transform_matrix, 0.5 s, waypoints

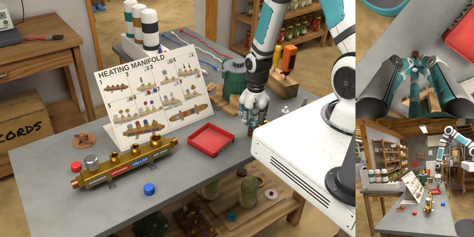R 444 -76 59, -1 -1 -100, 99 -10 -1, 6, tips 0 -10 146, 10 -3 146, 7 9 146, -7 9 146, -10 -3 147. Base. Camera -231 634 783, 70 -41 -59, -53 -85 -4
matrix: 0.100 0.995 -0.007 0.444 0.995 -0.100 -0.006 -0.076 -0.006 -0.006 -1.000 0.059; gripper: 0.006; thumb: 0.000 -0.010 0.146; index: 0.010 -0.003 0.146; middle: 0.007 0.009 0.146; ring: -0.007 0.009 0.146; little: -0.010 -0.003 0.147
base: 0.000 0.000 0.000

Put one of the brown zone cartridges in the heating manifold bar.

matrix: -0.077 0.992 0.101 0.450 0.997 0.078 -0.012 -0.040 -0.020 0.099 -0.995 0.144; gripper: 0.004; thumb: 0.000 0.006 0.136; index: -0.012 0.004 0.129; middle: -0.008 -0.011 0.129; ring: 0.007 -0.009 0.129; little: 0.014 0.005 0.129
